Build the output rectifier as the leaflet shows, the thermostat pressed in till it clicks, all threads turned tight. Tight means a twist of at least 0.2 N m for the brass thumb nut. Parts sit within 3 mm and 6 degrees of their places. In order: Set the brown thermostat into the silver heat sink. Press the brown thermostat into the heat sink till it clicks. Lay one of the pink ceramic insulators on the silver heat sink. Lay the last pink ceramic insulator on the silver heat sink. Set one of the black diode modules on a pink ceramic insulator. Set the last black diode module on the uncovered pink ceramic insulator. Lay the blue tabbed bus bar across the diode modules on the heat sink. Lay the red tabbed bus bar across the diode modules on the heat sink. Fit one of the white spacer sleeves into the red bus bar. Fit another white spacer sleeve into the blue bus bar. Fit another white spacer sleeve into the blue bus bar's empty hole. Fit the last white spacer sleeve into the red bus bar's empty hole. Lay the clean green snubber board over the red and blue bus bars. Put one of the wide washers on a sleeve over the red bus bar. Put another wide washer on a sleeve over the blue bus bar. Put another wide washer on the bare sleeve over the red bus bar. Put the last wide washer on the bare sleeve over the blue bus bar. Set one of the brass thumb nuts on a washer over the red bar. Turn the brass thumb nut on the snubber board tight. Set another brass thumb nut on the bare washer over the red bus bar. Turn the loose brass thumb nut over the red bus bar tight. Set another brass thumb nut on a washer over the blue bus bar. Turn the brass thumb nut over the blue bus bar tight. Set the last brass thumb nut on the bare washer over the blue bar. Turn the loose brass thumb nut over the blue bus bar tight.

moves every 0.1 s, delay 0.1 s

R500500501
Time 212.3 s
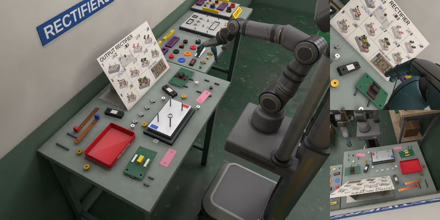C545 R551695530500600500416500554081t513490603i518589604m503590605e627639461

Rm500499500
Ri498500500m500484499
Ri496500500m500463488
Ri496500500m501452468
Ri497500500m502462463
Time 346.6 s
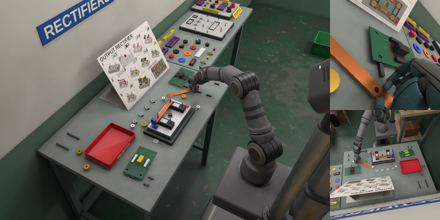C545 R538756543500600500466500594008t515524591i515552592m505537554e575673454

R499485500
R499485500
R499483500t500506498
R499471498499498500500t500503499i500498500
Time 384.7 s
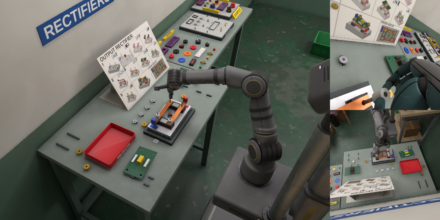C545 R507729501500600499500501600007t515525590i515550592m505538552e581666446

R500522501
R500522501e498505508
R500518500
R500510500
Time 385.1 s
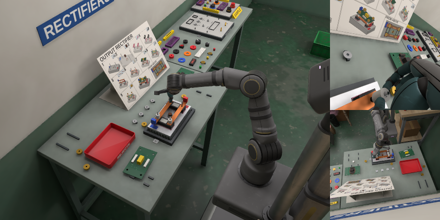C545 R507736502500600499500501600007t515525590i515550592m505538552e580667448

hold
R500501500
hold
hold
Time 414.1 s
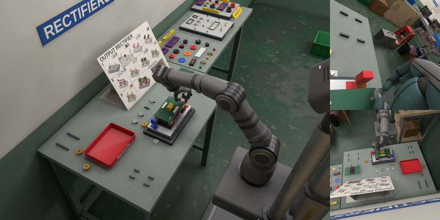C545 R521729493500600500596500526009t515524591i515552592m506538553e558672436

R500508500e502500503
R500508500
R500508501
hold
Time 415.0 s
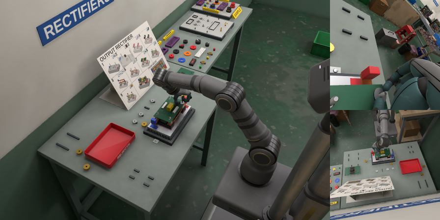C545 R521734493500600500596500526009t515524591i515552592m506538553e558672437

Ri500501500
Rt500498500i500502500
Rt500497500i500503500
Rt499492501i499509500m500499504
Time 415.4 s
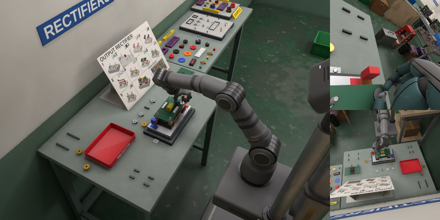C545 R521734493500600500596500527011t515522591i515553592m506538553e558672437

Rt499494499i499509499m500500505
Rt499497499i499507499m500500505
Rm500500505
Rm500500504
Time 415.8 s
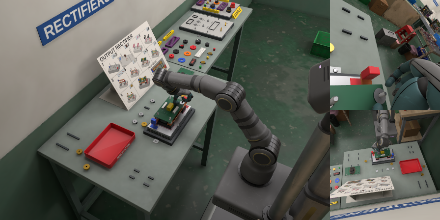C545 R521733493500600500596500527021t514516591i514562592m506537558e558672437

R495492504500494500500m500499503
R485480512500483500500m500500502
R470476523500468501500
R454486535500454501500
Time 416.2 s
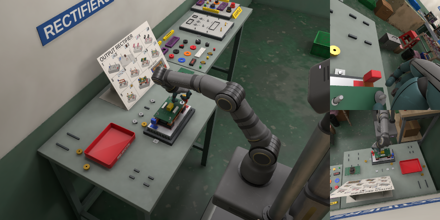C545 R519730495500600500593500537020t514517590i514562591m506537562e558672437

R444503543501445500500
R439518547501440500500
R441531545501442500500
R446543541501446501500
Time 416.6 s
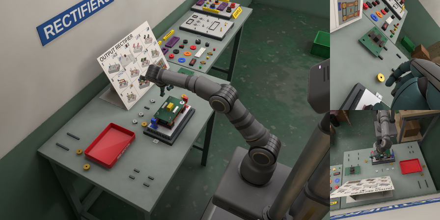C545 R500731509500600499553500585020t514517590i514562591m506537562e554678440

R458550533501455501500
R471551522501466502500
R484541512500478501500
R493525505500489501500
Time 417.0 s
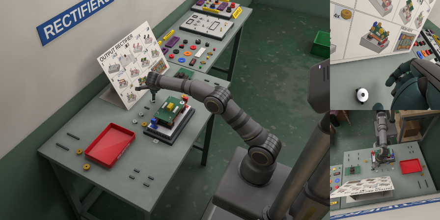C545 R487747519501600500505500600020t514517590i514562591m506537562e551686447

hold
hold
hold
hold
R498504501
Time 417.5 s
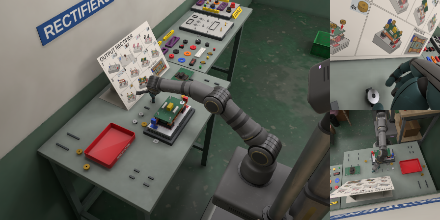C545 R485751520500600500499500600020t514517590i514562591m506537562e550688449

R497509502
R497513502
R499513502
R500509501
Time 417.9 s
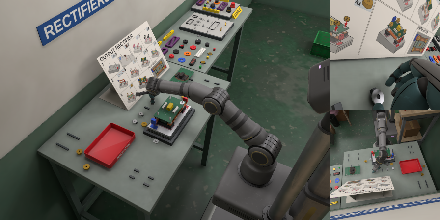C545 R485754521500600500499500600020t514517590i514562591m506537562e550689449

hold
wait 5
R501499500
hold
hold
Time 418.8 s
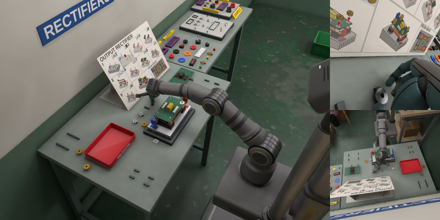C545 R485756521500600500499500600020t514517590i514562591m506537562e549690449

hold
Rt500503500i500497500
Rt500505500i500495500
hold
Ri500495500
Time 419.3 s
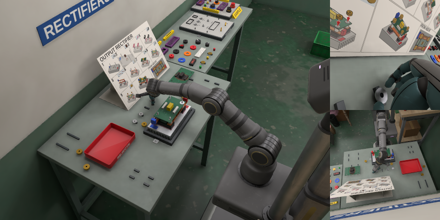C545 R485756521500600500499500600016t514520590i514559592m506537562e549690449

Ri501495500
Rt501502500i501495500
Rt501502500i501495500
Rt500503500i500495500
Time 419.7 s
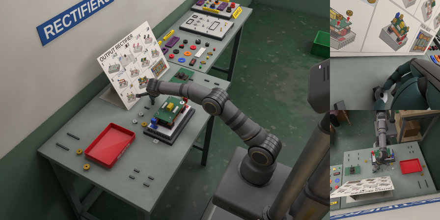C545 R485756521500600500499500600010t514522590i515553592m506537562e549690449

Rt500503500i500495500
Rt500500499i500499499
Rt500503498i501497497m500500499
Rt500506497i501495496m500500497
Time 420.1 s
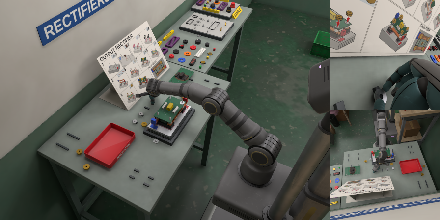C545 R485756521500600500499500600009t514523591i515551592m506537562e549690449

hold
R500496500i501493497m500500497
R501490500m500500497
R502474498500498500500t500506497
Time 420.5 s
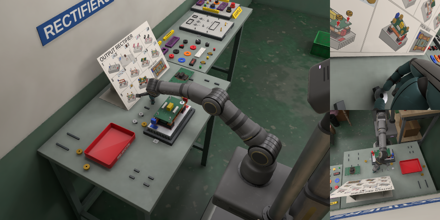C545 R485755521500600500499500600008t515524591i515552591m506537559e549690449

R507458496500497500500m500500497
R517443488500494500500
R529437479500491500500
R543442468500487500500m500500498
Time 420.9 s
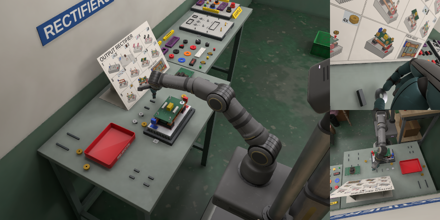C545 R488741518500600500495500600008t515524591i515552592m506537556e553683447

R553454461500486500500
R555474460500486500500
R548491464500488499500m500501498
R532501477499492499500
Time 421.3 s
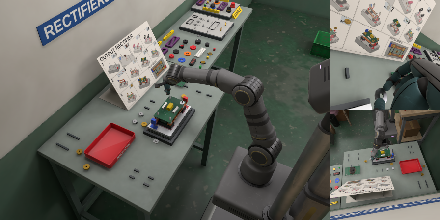C545 R502727507499600501481499598008t515524591i515552592m506537554e572664435

R516503489
R505502497
hold
R500500500500500500500
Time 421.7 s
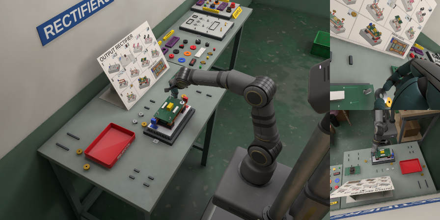C545 R511727501500600500474500596009t515524591i515552592m506538553e580660429

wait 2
R493501502
R487503503
R487506502
R492507501
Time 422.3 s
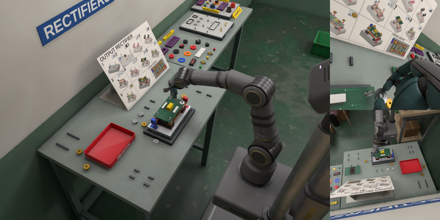C545 R509728501500600500474500596009t515524591i515552592m506538553e578660430

R498507501
R500507501
R500507501
R500508500
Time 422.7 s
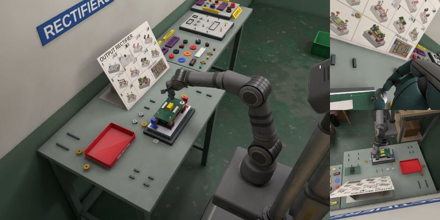C545 R507730502500600500474500596009t515524591i515552592m506538553e576661431

R500508500
R500509500
hold
hold
